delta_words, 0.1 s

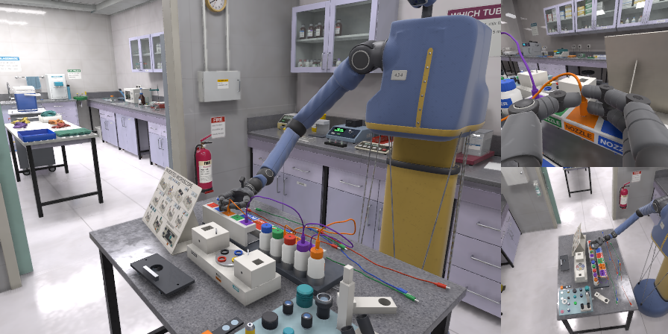R -99 550 1350, -43 4 -90, -90 6 44, 2, tips 0 -16 159, 15 4 159, -15 14 162. Base. Camera 690, 0 27 96, 100 1 0

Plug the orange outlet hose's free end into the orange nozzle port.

R right 2 down 14 away 3 tipaway 0 close 2t500513492i500490495m500487492 B500500500
